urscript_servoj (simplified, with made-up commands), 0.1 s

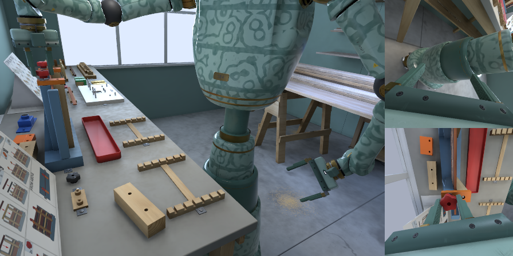R joints 66 45 -54 66 108 -120 154, 537 -402 1110, 0 0 -100, -99 16 0, 36. L joints 1 46 -111 58 -112 -62 38, -7 276 739, 30 -72 -62, -45 -68 58, 110. Torso joints 500. Base. Camera 814 428 1258, -72 -58 -39, -64 77 4
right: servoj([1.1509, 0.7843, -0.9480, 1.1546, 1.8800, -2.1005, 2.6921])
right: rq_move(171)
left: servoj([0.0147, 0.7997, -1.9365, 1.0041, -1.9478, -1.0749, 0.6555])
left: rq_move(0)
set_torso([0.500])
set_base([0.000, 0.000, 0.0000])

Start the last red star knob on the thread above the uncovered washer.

right: servoj([1.1307, 0.7761, -0.9192, 1.1649, 1.8617, -2.1186, 2.3312])
right: rq_move(141)
left: servoj([0.0145, 0.7991, -1.9366, 1.0029, -1.9480, -1.0759, 0.6567])
set_base([0.000, 0.000, 0.0003])
